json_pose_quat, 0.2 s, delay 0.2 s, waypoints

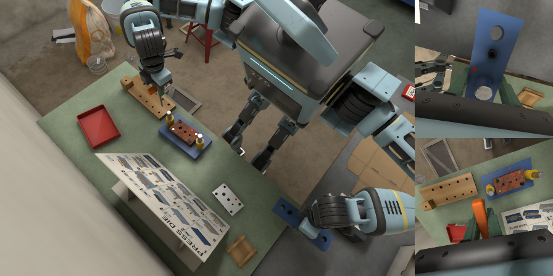R 421 -247 237, -1 0 -100, 1 100 -1, 15. L 360 387 85, 1 0 -100, 99 11 1, 56. Base. Camera 690 226 938, -34 -29 -89, -72 70 4
{"right": {"position": [0.421, -0.247, 0.237], "rotation": [0.003, -0.003, -1.000, 0.003], "gripper": 0.015}, "left": {"position": [0.360, 0.387, 0.085], "rotation": [0.004, 0.666, 0.746, 0.002], "gripper": 0.056}, "base": [0.000, 0.000, 0.000]}

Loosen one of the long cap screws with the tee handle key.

{"right": {"position": [0.419, -0.148, 0.227], "rotation": [0.000, -0.240, -0.971, 0.004], "gripper": 0.000}, "left": {"position": [0.360, 0.385, 0.095], "rotation": [0.004, 0.664, 0.748, -0.003], "gripper": 0.046}, "base": [-0.001, 0.000, 0.000]}
